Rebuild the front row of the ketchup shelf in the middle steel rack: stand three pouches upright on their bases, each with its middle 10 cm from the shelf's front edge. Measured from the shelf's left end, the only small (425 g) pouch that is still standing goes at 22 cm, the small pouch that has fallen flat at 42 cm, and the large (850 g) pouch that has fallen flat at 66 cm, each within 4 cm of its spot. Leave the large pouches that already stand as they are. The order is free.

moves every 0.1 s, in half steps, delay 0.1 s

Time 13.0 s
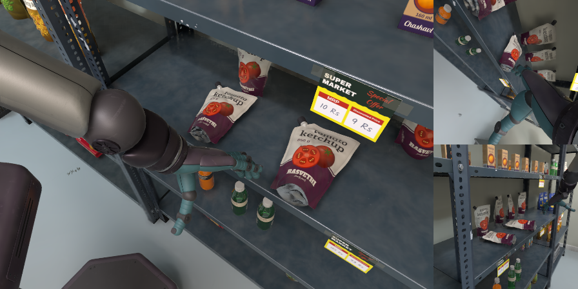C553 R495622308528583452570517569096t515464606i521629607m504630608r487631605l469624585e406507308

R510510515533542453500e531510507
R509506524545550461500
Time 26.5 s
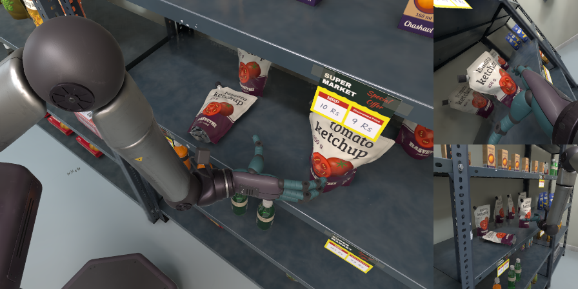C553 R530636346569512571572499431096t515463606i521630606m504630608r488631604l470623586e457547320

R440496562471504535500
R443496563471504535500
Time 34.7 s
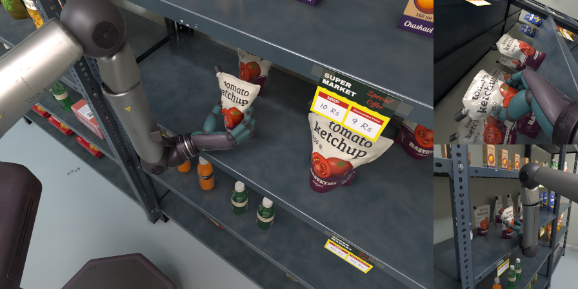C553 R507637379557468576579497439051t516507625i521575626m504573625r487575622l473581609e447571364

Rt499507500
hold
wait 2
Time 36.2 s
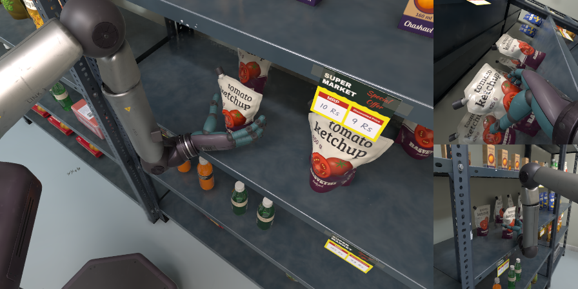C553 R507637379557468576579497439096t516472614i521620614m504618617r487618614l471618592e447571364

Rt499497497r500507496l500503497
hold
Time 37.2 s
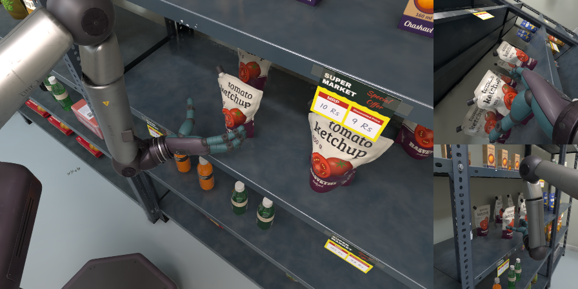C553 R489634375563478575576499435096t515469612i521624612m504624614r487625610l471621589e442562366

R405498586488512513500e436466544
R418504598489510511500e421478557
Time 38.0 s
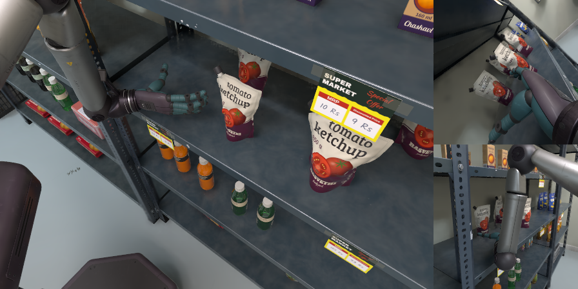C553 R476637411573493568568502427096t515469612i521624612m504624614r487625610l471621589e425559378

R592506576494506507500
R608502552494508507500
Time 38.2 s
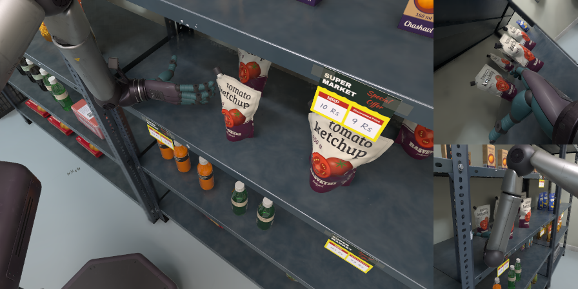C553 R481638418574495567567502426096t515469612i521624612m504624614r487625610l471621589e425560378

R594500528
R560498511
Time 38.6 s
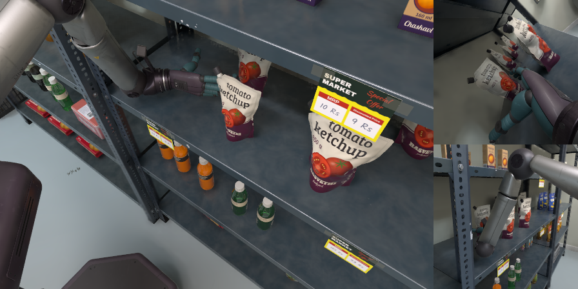C553 R495638423576498565565502424096t515469612i521624612m504624614r487625610l471621589e429562377

hold
R537494484492498507500
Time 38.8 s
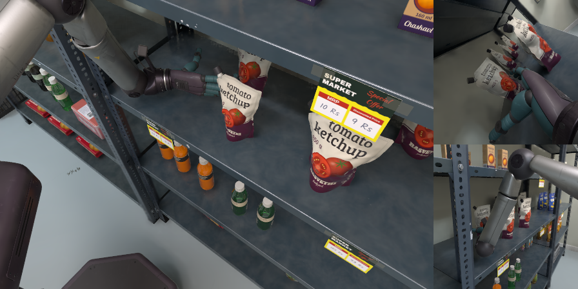C553 R495638423576498565565502424096t515469612i521624612m504624614r487625610l471621589e429562377

R572490474484494515500
R596486471481492518500
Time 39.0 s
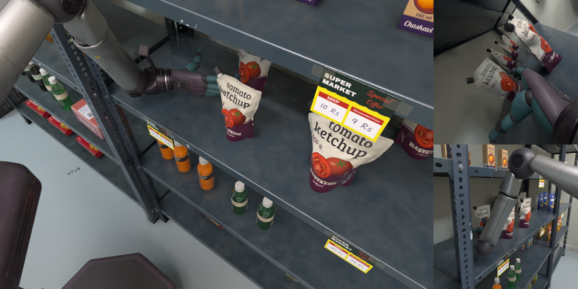C553 R500638422575503566566501425096t515469612i521624612m504624614r487625610l471621589e431560375

R591488480483492517500
R571494496488494513500
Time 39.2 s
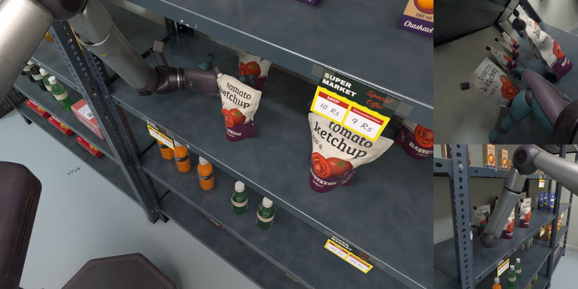C553 R508638420573510567568501426096t515469612i521624612m504624614r487625610l471621589e434557371

R552498508
R528500511
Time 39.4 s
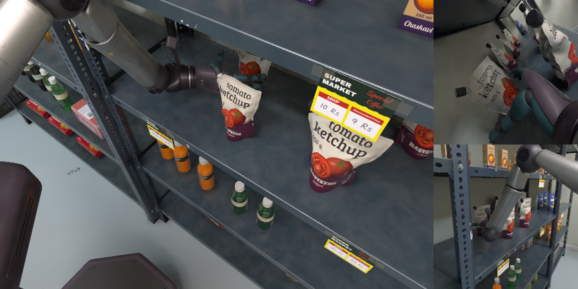C553 R513638420572514568569501427096t515469612i521624612m504624614r487625610l471621589e435557369

hold
hold
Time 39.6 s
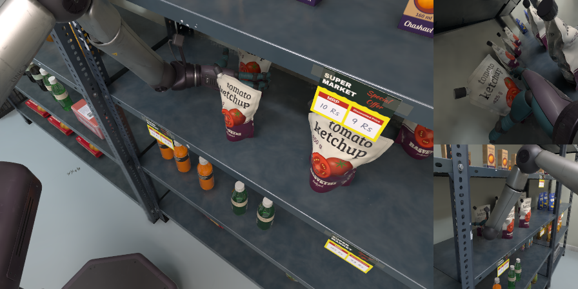C553 R515638421572515568569501427096t515469612i521624612m504624614r487625610l471621589e436557369

hold
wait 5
Rt500506505i500488509m500488509r500488508l501489510
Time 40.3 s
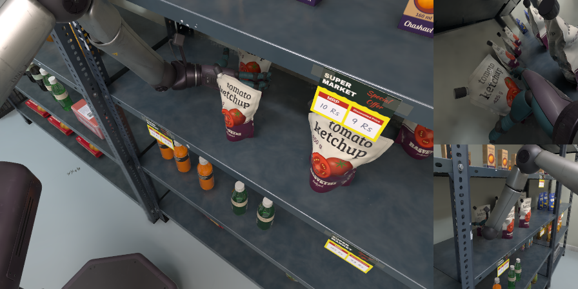C553 R515638421572515568569501427096t515469612i521624612m504624614r487625610l471621589e436557369

Rt500511507
Ri500486509m500487508r500488508l501489509
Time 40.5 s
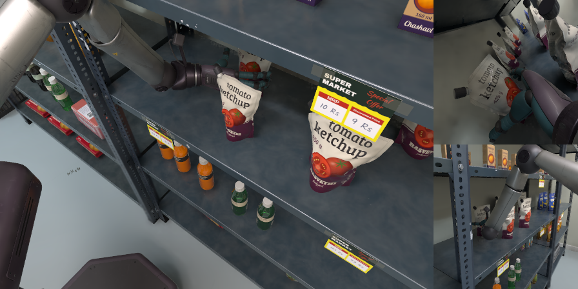C553 R515638421572515568569501427096t515475616i521616619m504616621r487616616l471613596e436557369

Rt500507504i500484507m500486505r500489506l501490507
Rt500504502i499483505m500487503r500489504l501487508
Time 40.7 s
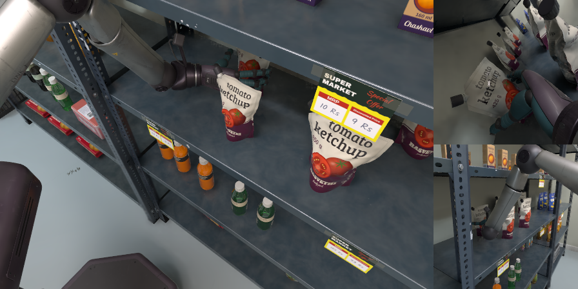C553 R515638421572515568569501427096t515480619i522609623m504609624r487610620l472607600e436557369

Rt500504502i499486502m500488501r500489502l500490506
Rt500507503i499489500m500488500r500487500l500493504
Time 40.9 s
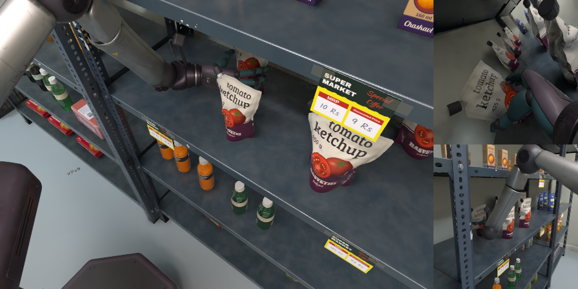C553 R515638421572515568569501427096t515482620i521599625m504600625r487602622l472599605e436557369

Rt500511504i500488500m500488500r500488500l500491504
Rt500512503i500486500m500487500r500488500l500490503
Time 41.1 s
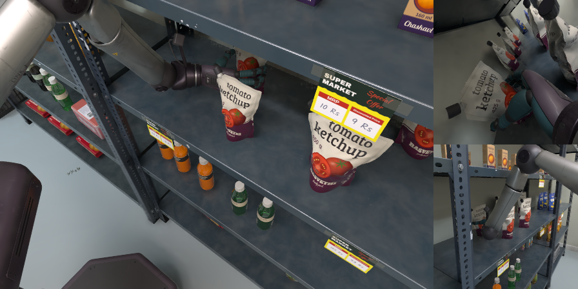C553 R515638421572515568569501427094t515485622i521594625m504594625r487594621l472595607e436557369

Rt500511502i500486500m500488500r500487500l500490502
Rt500511501i500493500m500488500r500488500
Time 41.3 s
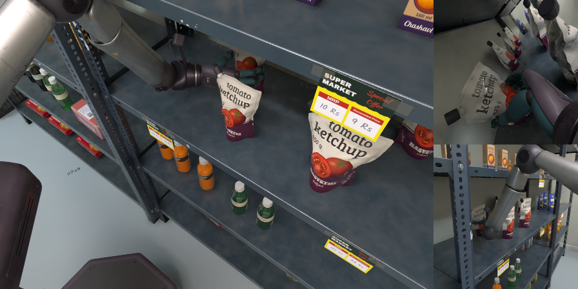C553 R515638421572515568569501427081t515491623i522587625m504587625r487588622l473587609e436557369

Rt500504501i499494500m500495500r500495500l500495500
Ri499494500m500495500r500495500l500496500
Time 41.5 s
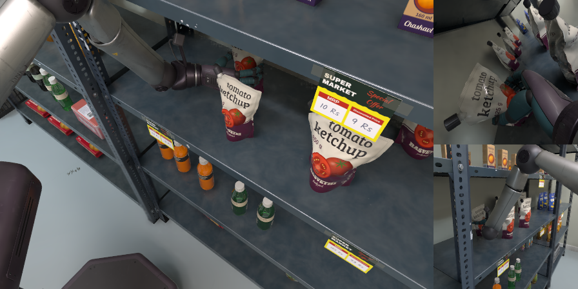C553 R515638421572515568569500427075t515494624i522585625m504583625r487583622l472584609e436557369

Rm500496500
hold
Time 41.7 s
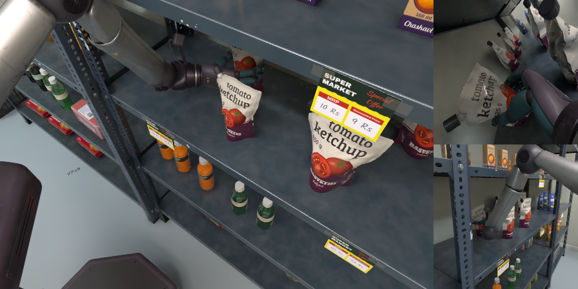C553 R515638421572515568569500427077t515491623i521584625m504582626r487582622l472582609e436557369

Rt500509502i500498500m500499500r500495500l500497500
Rt501516502i500495500m500498499
Rt501523503i500491500m500496499
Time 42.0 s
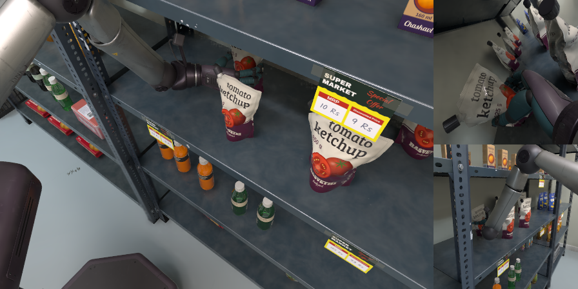C553 R515638421572515568569500427076t514492623i521584625m504582626r487581622l472581609e436557369

R492488497t501522502i499490500m500495499
R481470495500498500500t500519501i499490499m500495499r500496500l500497500
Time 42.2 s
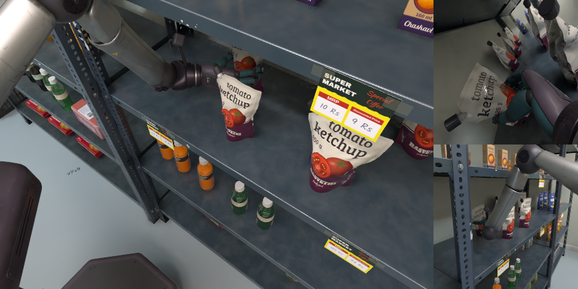C553 R515638421572515568569500427066t516500625i522582625m504581625r487580622l472581609e436557369

R454460488502496499500t500516500i499491499m500495499r500495500
R421460479502492499500t500515500i500491499l501496500
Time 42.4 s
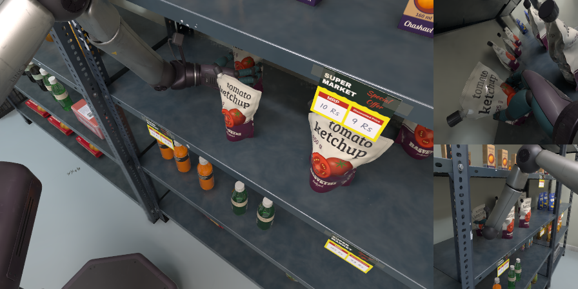C553 R513636421571515568569500428061t515504625i521580625m504580625r487580622l471580609e434554368

R392470471502490499500t501515499i500491499m500495499r501494499l501496500e470446488
R378478468501490497500i500491499m500494499
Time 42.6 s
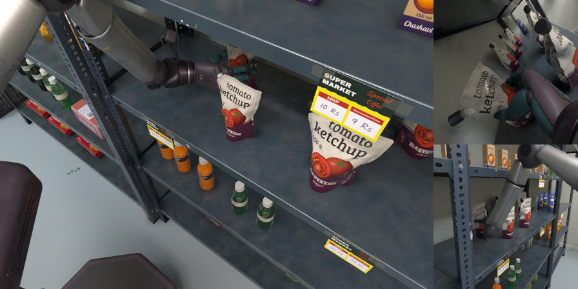C553 R506633420570515570571501429058t515506625i521579625m504579625r487579622l471579609e432549368

R373488466502490499500t501515499i500490499r501494499l501496500
R372496468502490499500t501516499i500489499m500493500r500492500l501494500
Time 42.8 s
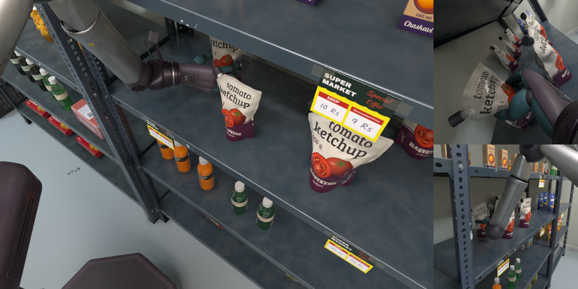C553 R496632417568515572573500432054t515507625i520577625m504577625r487577622l471578609e429545367

R374504468500488500500t501516499i500489499m500493500r500492500l501493500
R378512468500488500500t501517498i500489498m500493499r500492500l501494500
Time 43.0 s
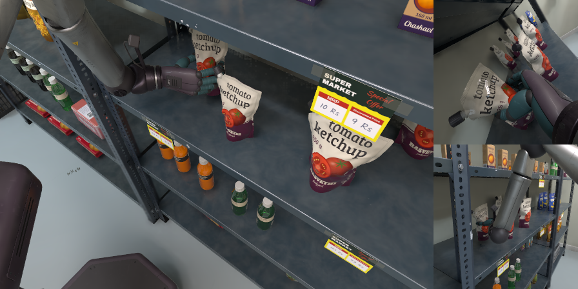C553 R485632414565515574575501434051t515509625i520575625m504574625r487575622l471575609e426544368

R398520471500490500500i500490498m500493499r501492499l501494500
R427530477t500512499i500492499r501492499l501494500
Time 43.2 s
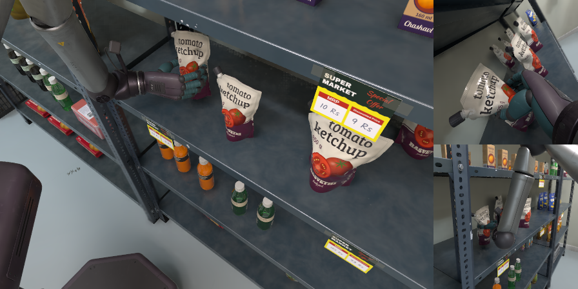C553 R475633412562515577577501437047t516510624i520573625m504572625r487573622l471573609e423544370

R458530486t500508500r501492499l502494500
Rt500507500i501495500m500497500
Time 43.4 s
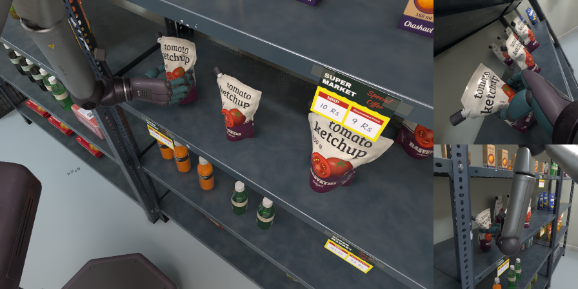C553 R469636410561515578578501438046t516510624i520572625m504570625r487570622l471570609e422546372

R492506497t500507500r500497499
R497500497500498500500t499507500i501496499r500497499
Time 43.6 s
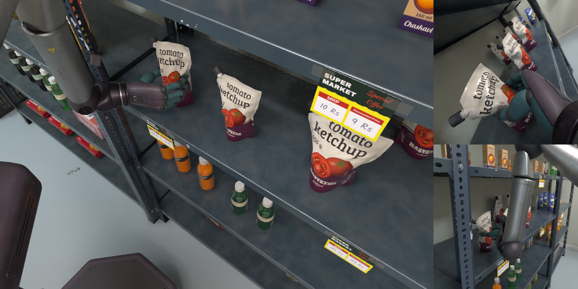C553 R467637410561515578578501438049t516507624i521572626m504569625r487569623l472568609e422547373

Rt499507500i500496499m500498500
Rt499507500r500498499
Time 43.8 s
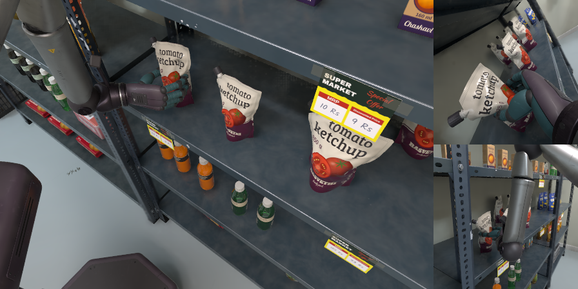C553 R467637410561515578579500438051t516505624i521572626m504570625r487569622l472568609e422547373

hold
R499498498t499508500l500498500
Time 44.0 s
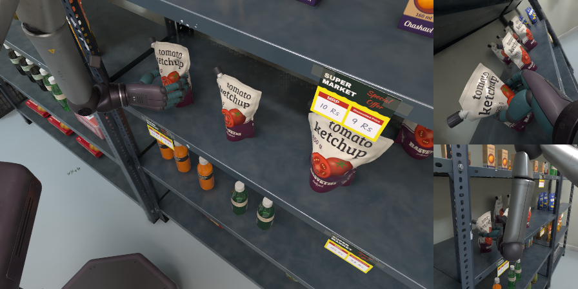C553 R467637410561515578579500439053t516503624i521572626m504570626r487570622l472567609e422547373

Rr501498499
hold
Rr500499499
Ri500497499
Rt499502501i500505500m500507500r500507501l499507500
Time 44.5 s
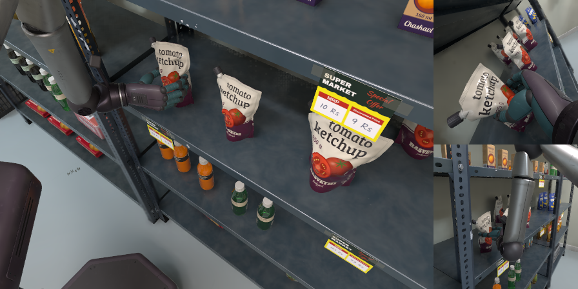C553 R467637410561515578579500439053t516503624i521572626m504570626r487571622l472567610e422547373

Rt496483498i501527497m500531498r500530498l497528496
Rt499470490i501545489m500546491r500549489l498544487
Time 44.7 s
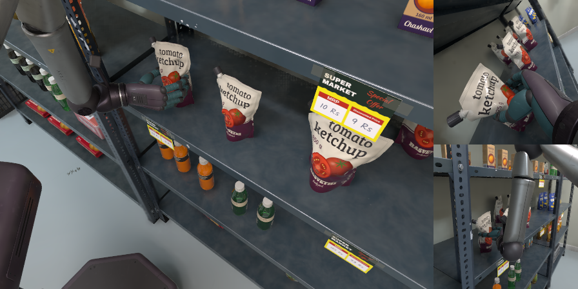C553 R467637410561515578579500439070t516497624i521583626m504582626r487582623l471577610e422547373

Rt501473488i500543485m500542487r501540489l499540483
Rt500480488i500528487m500524490r501522491l501526482
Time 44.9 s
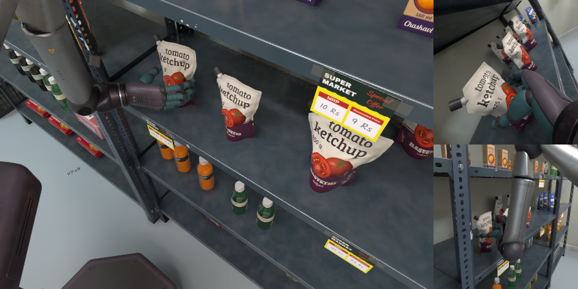C553 R467637410561515578579501439096t515476617i521615617m504614619r487616614l469610599e422547373

Rt500491493i500511493m500512493r500511494
Rt499497497i500502498l501505495
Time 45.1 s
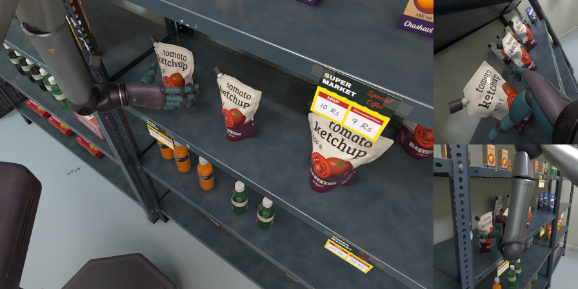C553 R467637410561515578579501439096t515468611i521626611m504623614r488623611l470619591e422547373

R499500496l500504496
R485496478r500501499
